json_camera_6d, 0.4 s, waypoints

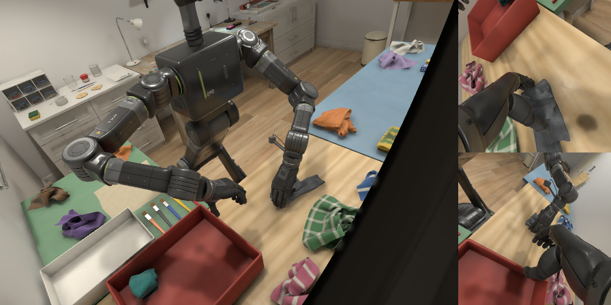R -9 162 812, 17 75 63, 72 -54 44, 60, tips 15 9 124, 21 84 125, 4 84 125, -13 85 122, -28 87 109. L 214 148 1006, 35 60 72, 68 -69 25, 96, tips 15 11 123, 21 -104 125, 4 -105 125, -13 -105 122, -28 -103 103. Base. Camera 1619, -17 -75 -64
{"right": {"position": [-0.009, 0.162, 0.812], "rotation": [-0.672, -0.378, 0.637, 0.720, -0.536, 0.441], "gripper": 0.060, "thumb": [0.015, 0.009, 0.124], "index": [0.021, 0.084, 0.125], "middle": [0.004, 0.084, 0.125], "ring": [-0.013, 0.085, 0.122], "little": [-0.028, 0.087, 0.109]}, "left": {"position": [0.214, 0.148, 1.006], "rotation": [-0.647, -0.398, 0.650, 0.676, -0.694, 0.247], "gripper": 0.096, "thumb": [0.015, 0.011, 0.123], "index": [0.021, -0.104, 0.125], "middle": [0.004, -0.105, 0.125], "ring": [-0.013, -0.105, 0.122], "little": [-0.028, -0.103, 0.103]}, "base": [0.000, 0.000, 0.000]}

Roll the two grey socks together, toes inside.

{"right": {"position": [-0.009, 0.163, 0.813], "rotation": [-0.670, -0.387, 0.633, 0.723, -0.532, 0.440], "gripper": 0.060, "thumb": [0.015, 0.009, 0.124], "index": [0.021, 0.085, 0.125], "middle": [0.004, 0.084, 0.125], "ring": [-0.013, 0.085, 0.122], "little": [-0.027, 0.087, 0.109]}, "left": {"position": [0.213, 0.154, 1.009], "rotation": [-0.648, -0.400, 0.648, 0.694, -0.661, 0.286], "gripper": 0.083, "thumb": [0.015, -0.004, 0.126], "index": [0.021, -0.099, 0.127], "middle": [0.004, -0.101, 0.125], "ring": [-0.013, -0.099, 0.122], "little": [-0.028, -0.099, 0.105]}, "base": [0.000, 0.000, 0.000]}
